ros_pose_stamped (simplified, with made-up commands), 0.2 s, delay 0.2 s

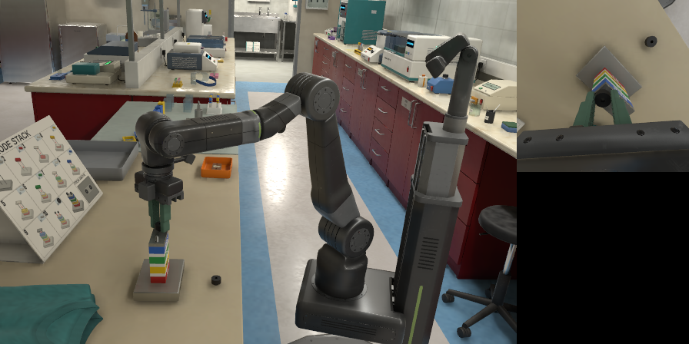R 481 319 147, 0 0 -100, -92 40 0, 23. Base. Camera 65 1204 664, 19 -91 -37, -97 -23 4
pose: {position: {x: 0.4806, y: 0.3191, z: 0.1468}, orientation: {x: -0.548, y: 0.837, z: 0.002, w: 0.000}}
gripper: {position: 0.0226}
base: {forward: 0.0000, left: 0.0000, turn_left: 0.000}

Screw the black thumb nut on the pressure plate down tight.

pose: {position: {x: 0.4808, y: 0.3181, z: 0.1470}, orientation: {x: -0.478, y: 0.878, z: 0.002, w: 0.000}}
gripper: {position: 0.0376}
base: {forward: 0.0000, left: -0.0003, turn_left: 0.000}
